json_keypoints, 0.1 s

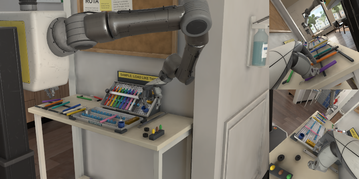R 472 -269 117, 0 0 -100, -1 100 0, 22, tips 14 25 134, 17 78 135, 7 47 80, -11 44 71. L 491 485 45, -13 -43 -89, -1 90 -43, 6, tips 16 -34 135, 17 -66 136, 7 -47 80, -11 -43 71. Camera -645 -1021 545, 77 59 -25, 60 -80 -1
{"right": {"points": [472.5, -269.0, 236.7, 472.3, -289.9, 116.7, 471.9, -248.2, 116.7], "thumb": [14.3, 24.5, 133.6], "index": [16.6, 77.7, 135.3], "middle": [6.7, 47.1, 79.8], "ring": [-10.8, 43.7, 70.9]}, "left": {"points": [506.9, 536.6, 151.9, 491.1, 496.6, 39.1, 491.4, 472.9, 50.5], "thumb": [15.8, -34.3, 134.8], "index": [17.0, -66.5, 135.7], "middle": [7.0, -46.9, 80.1], "ring": [-10.9, -43.2, 71.2]}}

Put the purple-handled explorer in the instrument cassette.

{"right": {"points": [472.4, -269.0, 236.7, 472.2, -289.8, 116.7, 471.8, -248.3, 116.7], "thumb": [14.8, 24.3, 133.7], "index": [16.5, 76.8, 135.3], "middle": [6.7, 47.5, 79.2], "ring": [-11.3, 43.5, 70.3]}, "left": {"points": [506.8, 537.3, 149.0, 490.9, 497.1, 36.4, 491.2, 473.6, 47.7], "thumb": [15.9, -34.3, 134.8], "index": [16.5, -66.9, 135.7], "middle": [7.0, -47.0, 79.8], "ring": [-10.9, -43.2, 71.3]}}
